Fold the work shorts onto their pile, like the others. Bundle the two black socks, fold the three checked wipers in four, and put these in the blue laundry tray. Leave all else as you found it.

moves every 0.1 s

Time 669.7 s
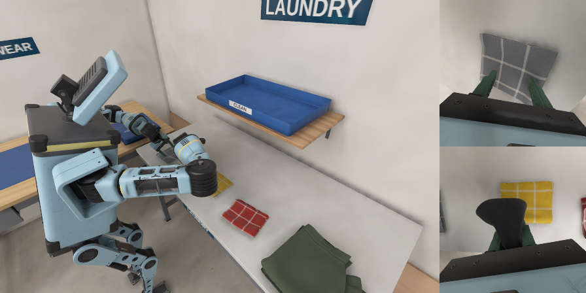C536 R468685457520595526580500440027e486617373 L412704526529591530436542435066e330645547

L504511504
L502509502
hold
L500501500
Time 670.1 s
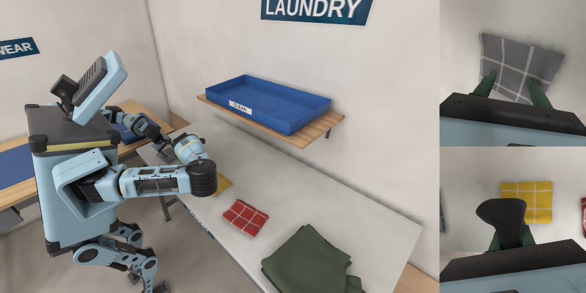C536 R468685457520595526580500440027e486617373 L413707527529591530436542436066e330646547

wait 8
L500502500
hold
hold
L499501500
L497501497
L494502494500501500500
L492503492
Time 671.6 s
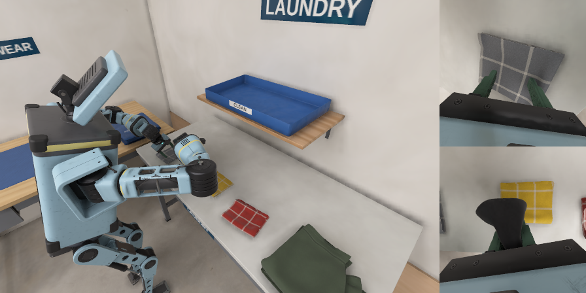C536 R469685457520595526580500440027e486617373 L412707526529591529436542436066e329646547

L490504492501501500500
L489505490500501500500
L487506489500501500500
L487507489
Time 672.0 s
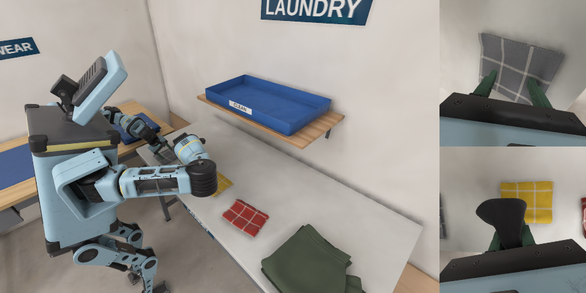C536 R468685457520595526580500440027e486617373 L408707522531590530435543437065e327647547

L487508489500501501500
L486509489
L486509488499501501500
L485509488
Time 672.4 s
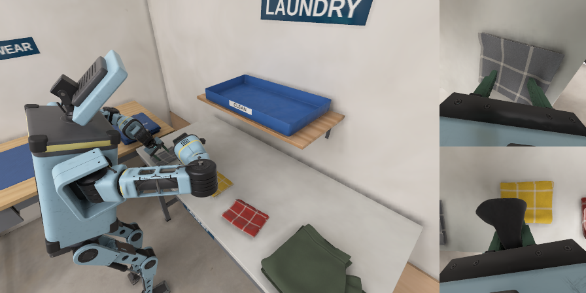C536 R468685457520595526580500440027e486617373 L403707517531591529434542438064e325648546

L486509489500501500500
L486510489
L487510490500501501500
L488509491
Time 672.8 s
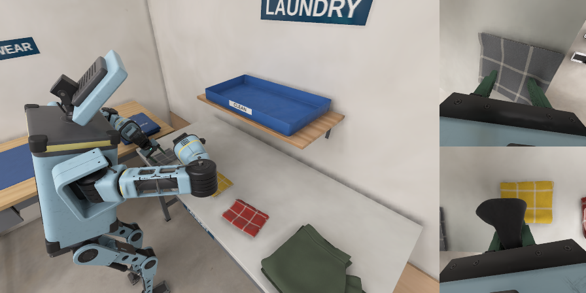C536 R468685457520595526580500440027e486617373 L399707513532590529433543439064e322649546

L490509493
hold
hold
hold
